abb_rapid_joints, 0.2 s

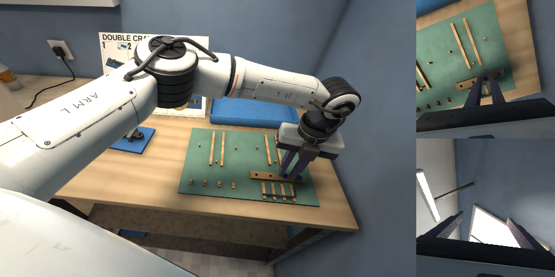R joints 167 -6 148 8 88 57 -124, 385 -15 1883, 63 71 32, 44 2 -90, 128. L joints 93 -7 -105 62 -80 78 74, 485 -78 905, 0 0 -100, 11 -99 0, 22. Torso joints 391. Base. Head 22 48. Camera 143 30 1358, 62 26 -74, 38 -92 0
T_ROB_R: MoveAbsJ [167.0,-6.2,147.8,8.1,87.7,57.3,-124.4], vmax, fine, tool0;
T_ROB_R: g_MoveTo 128.0;
T_ROB_L: MoveAbsJ [92.5,-6.8,-104.8,62.0,-80.4,78.1,73.6], vmax, fine, tool0;
T_ROB_L: g_MoveTo 21.8;
Set_torso [391.1];
Set_base [0.0,0.0,0.0];
Set_head [22.4,47.9];

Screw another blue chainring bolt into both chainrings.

T_ROB_L: MoveAbsJ [91.7,-6.8,-105.5,62.4,-81.1,77.0,74.1], vmax, fine, tool0;
